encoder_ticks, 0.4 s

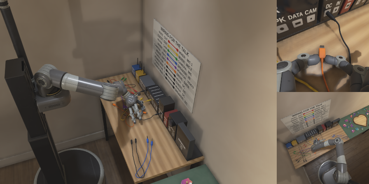R joints 36 97 55 101 66 -104 63, 667 -44 10, 52 -53 -68, -62 -78 14, 10, tips 0 -19 158, 30 118 162, 0 14 160, -30 121 160. Torso joints 920. Base. Camera 155 -1349 1382, 26 72 -64, 94 -35 -1
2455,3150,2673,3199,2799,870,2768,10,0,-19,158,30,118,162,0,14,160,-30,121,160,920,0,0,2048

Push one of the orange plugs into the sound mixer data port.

2517,3081,2685,3298,2731,948,2670,0,0,-14,156,30,113,166,0,6,156,-30,116,164,919,0,0,2048
